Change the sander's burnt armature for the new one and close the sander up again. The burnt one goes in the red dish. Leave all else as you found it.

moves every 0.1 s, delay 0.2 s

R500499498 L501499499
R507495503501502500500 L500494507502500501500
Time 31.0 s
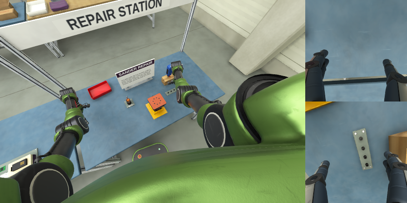C563 R551710391500600500469500595126t500425646i512574647m488574647e547626326 L362710329500600500531500405126t500575645i512426647m488426647e405626279 E481563

R519490511503505500500 L498487519504500502500
R534482522506511500500 L501478537508499502500
R545477529509519499500 L507472551511498501500
R544476529510527499500 L520472560513496499500
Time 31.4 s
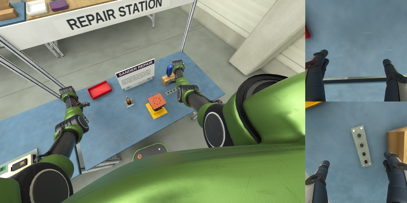C563 R555708394500600502472498596126t500425646i512574647m488574647e548625327 L362708333499600503531503405126t500575645i512426647m488426647e405626280 E481563

R533481522508533499500 L534476561514493497500
R517488512505537499500 L545479559513488497500
R505493504502538500500 L550480557512483498500
R498496497500539500500 L552478555511479500500
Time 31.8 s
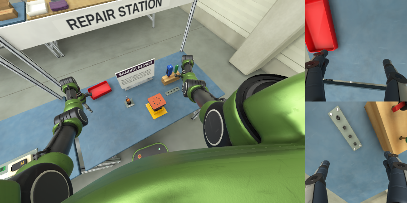C563 R569701404504599512509488599126t500425646i512574647m488574647e557619331 L371698356499598519539518410126t500575645i512426647m488426647e406619288 E481563

R496497493497539501500 L555476552509475501500
R495496490495539502500 L559475546507473502500
R496495488493538502500 L564474540506471501500
R497493486491538503500 L568476532504471500500
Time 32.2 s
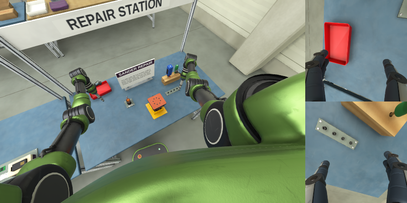C563 R568700403508599508548489587126t500425646i512574647m488574647e559619331 L387692373493596528558526423126t500575645i512426647m488426647e413619292 E481563

R498491485490538503500 L572477524503471498500
R498488484489538503500 L575479514501472497500
R498486483488537503500 L577482505500474496500
R499483482487537503500 L578484497499475495500
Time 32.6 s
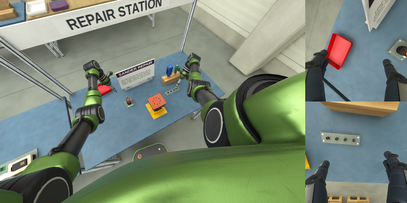C563 R567698398505600492585500553126t500425646i512574647m488574647e561621329 L413683385482595527583529452126t500575645i512426647m488426647e427622293 E481563

R498480481487537503500 L577487490498477494500
R498476479487537503500 L577488483497478493500
R497473477486537504500 L575489478497480493500
R497469475486536504500 L574489473497481493500
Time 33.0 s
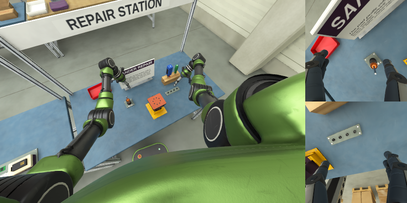C563 R566693393496598479598508517126t500425646i512574647m488574647e564624326 L437679384481596521593524474126t500575645i512426647m488426647e436626291 E481563

R496466472485536504500 L572488470496482493500
R495463469485536504500 L571488466496482493500
R494462465485537504500 L569487464496483493500
R494462464485537505500 L568486461496483493500
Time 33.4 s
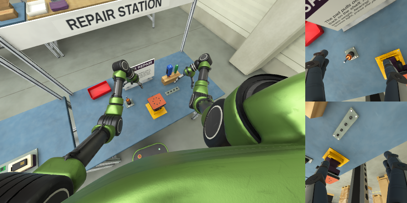C563 R565682385480593468595511472126t500425646i512574647m488574647e565631316 L463675375484598512599516495126t500575645i512426647m488426647e445632284 E481563

R493463462486536505500 L566484459496483492500
R493465464486536506500 L565483458496483492500
R493467466486536506500 L562483457496484491500
R494473472487532506500 L554483461497486492500
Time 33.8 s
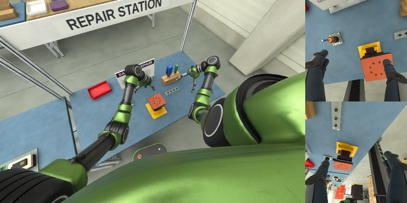C563 R562668372457584467570508429126t500425646i512574647m488574647e564642300 L489669360492600505598507518126t500575645i512426647m488426647e455638274 E481563

R496479479490526505500 L543486468497488493500
R497487487494518504500 L528490478498492496500
hold
hold
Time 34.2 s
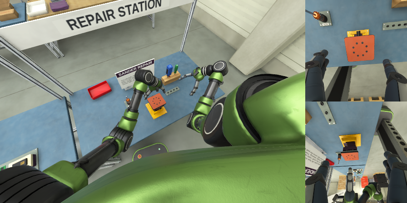C563 R560660365443578473544501410126t500425646i512574647m488574647e562645292 L504665350499600501595501531126t500575645i512426647m488426647e458640269 E481563

R499499499499500500500
hold
hold
hold
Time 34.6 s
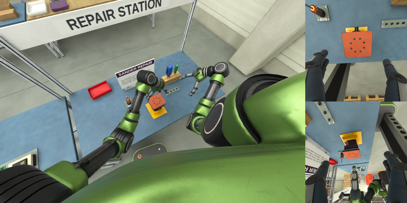C563 R560659364441577475539500408126t500425646i512574647m488574647e561646289 L507664348500600500594500533126t500575645i512426647m488426647e459640268 E481563

hold
R499499496 L499498497
L499498497
R499499497
hold
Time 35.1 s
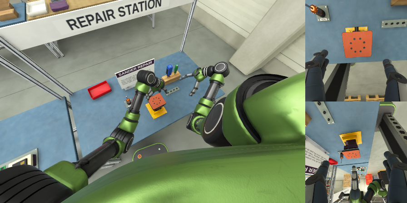C563 R560659364441577475540500408126t500425646i512574647m488574647e561646290 L507664348500600500594500533126t500575645i512426647m488426647e459640268 E481563

hold
B500497504
B499487517
B497474534
B496464545
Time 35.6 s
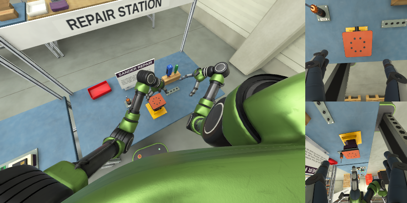C563 R560659363441577475540500408126t500425646i512574647m488574647e562646289 L507664348500600500594500533126t500575645i512426647m488426647e459641268 E481563

L505500500500500500500 B497465544
B498474532
R500499499
hold
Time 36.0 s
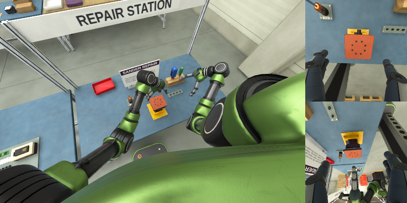C563 R560659363441577475540500408126t500425646i512574647m488574647e562646290 L507664348500600500594500533126t500575645i512426647m488426647e459641268 E481563

hold
hold
hold
hold
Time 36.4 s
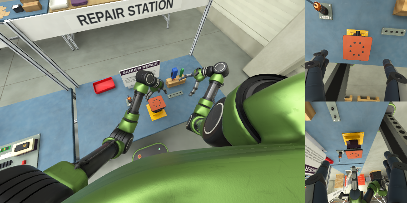C563 R558659363441577474540500408126t500425646i512574647m488574647e560646289 L505664347500600500594500533126t500575645i512426647m488426647e457641267 E481563

L506500500
hold
hold
hold
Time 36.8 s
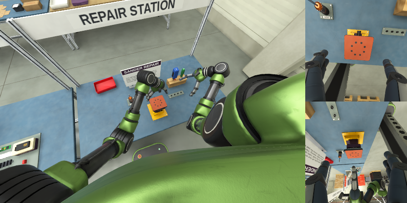C563 R560659363441577475540500408126t500425646i512574647m488574647e561646290 L507664348500600500594500533126t500575645i512426647m488426647e459641268 E481563

hold
hold
hold
E511496
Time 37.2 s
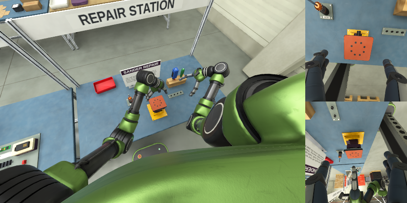C563 R560659363441577475540500408126t500425646i512574647m488574647e562646289 L506664347500600500594500533126t500575645i512426647m488426647e459641268 E481563

E533489
E554482
E560481
E545486
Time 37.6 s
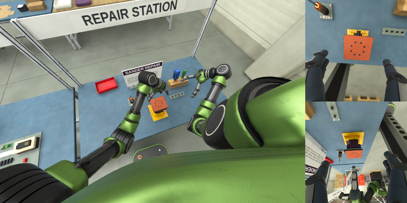C562 R568660358439576478533500406126t500425646i512574647m488574647e565646285 L514664346500600500596500527126t500575645i512426647m488426647e461641270 E485561

hold
hold
hold
hold
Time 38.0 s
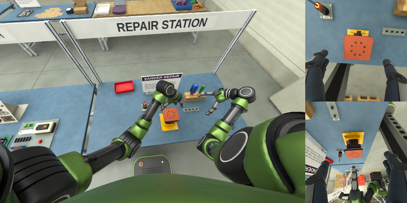C558 R589660343437577490516500401126t500425646i512574647m488574647e573647271 L534665340500600500600500509126t500575645i512426647m488426647e468642275 E495558

hold
hold
R492510499499500505500t500504500i500496500m500496500 L499507498
R486523499499501512500t500505500i500495500m500495500 L501515498
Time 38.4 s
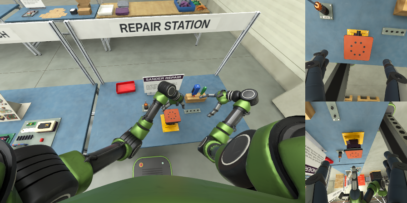C558 R591661342436577490515500401126t500425646i512574647m488574647e573648270 L535665340500600500600500508126t500575645i512426647m488426647e469642275 E496558

R479539498498502520500t500505500 L502522497500499500500
R474548498497502524500t500504501i500498501m500498501 L503523497
R471554498496502527500t500520504i500485503m500485503 L502523497
R469556499496502528500t500507502i500494502m500494502 L502523497
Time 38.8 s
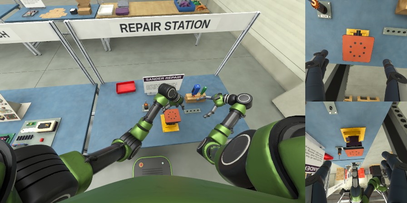C558 R585671342423563490514500401120t500431646i512569647m488569647e571649267 L536671339500600500600500509126t500575645i512426647m488426647e468643273 E496558

R469557499497503528500t500520502i500484502m500484502 L502523497500499500500
R470555499497503527500t500490497i500507498m500507498 L502521497
R474546498497502522500i500508497m500508497 L501514498
R480535498498502517500 L500507498
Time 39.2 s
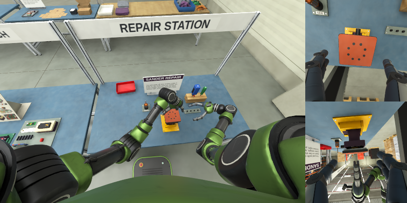C558 R574690342406533490511500401094t500446649i512557650m488557650e572648269 L537680339500600500600500509126t500575645i512426647m488426647e467644272 E496558

R488521498499501510500
hold
hold
hold
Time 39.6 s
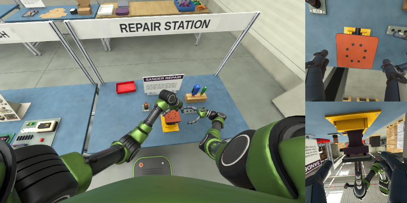C558 R569699342402517491510500400117t500433646i512566647m488566647e575646273 L537682339500600500600500510126t500575645i512426647m488426647e467644271 E496558

hold
hold
hold
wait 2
L499499499
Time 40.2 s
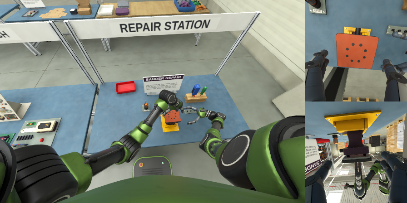C558 R569699342402517490510500400117t500432646i512567647m488567647e576646273 L537682339500600500600500510126t500575645i512426647m488426647e467644271 E496558

hold
L499499500
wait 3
R488500498 L499508499
R477502497t500506501i500495501m500495501 L499517499501500501500
R467504496t500501500i500499500m500499500 L499522498
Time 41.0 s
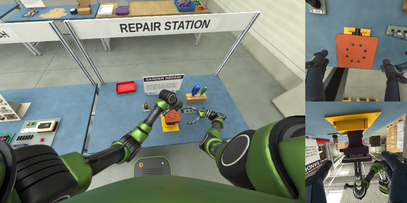C558 R569699342402517490510500400117t500432646i512567647m488567647e575646273 L537681339500600500600500510126t500575645i512426647m488426647e467644271 E496558

R464504496500501500500t500508502i500493502m500493502 L499520498
R463504496t500498499i500501499m500501499 L499517498
R463505495i500502499m500502499 L499515499
R466504496 L499510499
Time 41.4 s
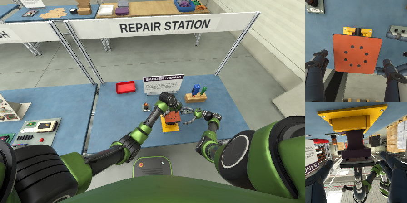C558 R560701341402517490510500400111t500436647i512564647m488564647e570648269 L537688339499600500600501510126t500575645i512426647m488426647e466644270 E496558

R470504496 L499505499
R479502497
hold
hold
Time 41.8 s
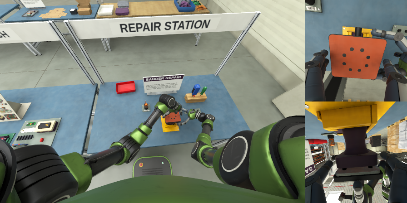C558 R547703340402517491509500400115t500433645i512565646m488565646e563651263 L538692339499600500600501510126t500575645i512426647m488426647e466645270 E496558

Rt500505500i500495500m500495500 Lt500496500i500504500m500504500
Rt500512500i500487500m500487500 Lt500488500i500512500m500512500
Rt500512500i500487500m500487500 Lt500488500i500512500m500512500
Rt500512500i500487500m500487500 Lt500496501i500502501m500502501
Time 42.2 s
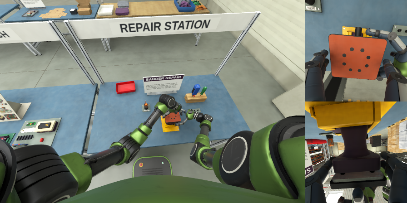C558 R546703340402517491509500400112t500435645i512564646m488564646e562651263 L538692339499600500600501510126t500574646i512427647m488427647e466645270 E496558

Rt500501500i500498500m500498500 Lt500478506i500516505m500515505
Rt500518500i500485501m500485501 Lt500457504i500532505m500532505
Rt500538496i500470499m500470499 Lt500447499i500542503m500542503
Rt500552489i500459496m500459496 L499500499m500542502
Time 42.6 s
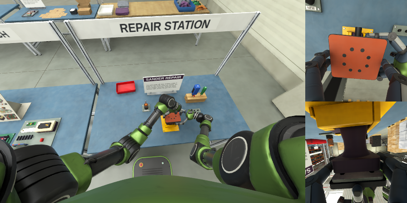C558 R546703340402517491509500400094t500444645i512555646m488555646e562651263 L538692339499600500600501510118t500567646i512433647m488433647e466645270 E496558

Rt500550489i500459495m500459495 Lt500447497i500544501m500544501
Rt500551488i500456494m500456494
hold
hold
hold
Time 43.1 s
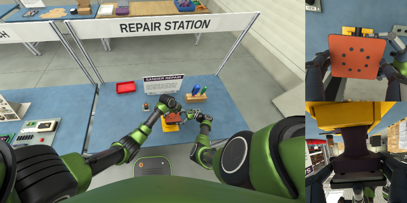C558 R546703340402517491509500400091t500447645i512555646m488555646e562651263 L538692339499600500600501510115t500565646i512433647m488433647e466645270 E496558

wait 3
L499494499
L499489499
L499484499
L499479499
L499478498
L500477499
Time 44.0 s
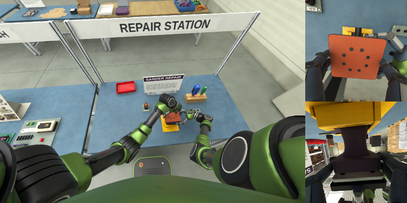C558 R546703340402517491509500400091t500447645i512555646m488555646e562651263 L538690339499600500600501509115t500565646i512433647m488433647e466645270 E496558

L500482499
hold
hold
hold
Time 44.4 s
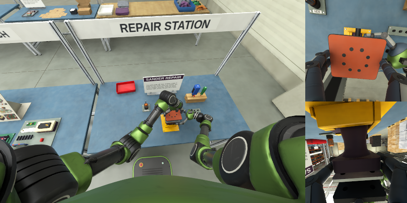C558 R546703340402517491509500400091t500447645i512555646m488555646e562651263 L538682339499600501600501509115t500565646i512433647m488433647e467644271 E496558

L499499499
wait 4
Rt500527498i500477500m500477500 L486499493500495500500
Rt500501500i500500501m500500501 L471499487500490500500
Rt500499500i500501500m500501500 L453499479500484500500
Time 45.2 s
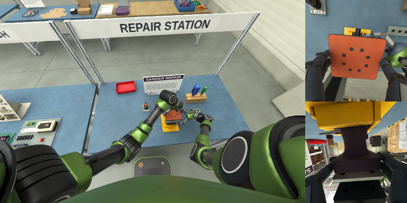C558 R546703340402517491509500400091t500447645i512555646m488555646e562651263 L537682339499600500599501511115t500565646i512433647m488433647e467644271 E496558

Rt500497500i500502500m500502500 L441499474500479500500
Rt500497500i500503500m500503500 L434500471500477500500
R502499499500500499500t500492500i500507500m500507500 L432500471500476500500
R514496501500500498500t500487500i500511500m500511500 L433502471500476500500
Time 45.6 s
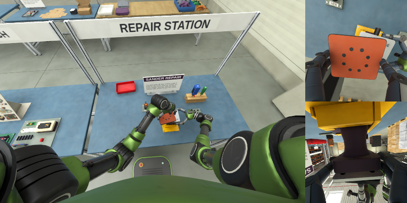C558 R546703340402517491509500400097t500444645i512558646m488558646e562651263 L522682332499600500596501529115t500565646i512433647m488433647e458649262 E496558

R529493503500500496500t500490500i500507500m500507500 L435505472500475500500
R543489505500500494500 L441514474499477501500
R549486506501500492500t500507500i500495500m500495500 L449524477499479501500
R548482508501500488500t500514501i500487500m500487500 L458541481500482501500
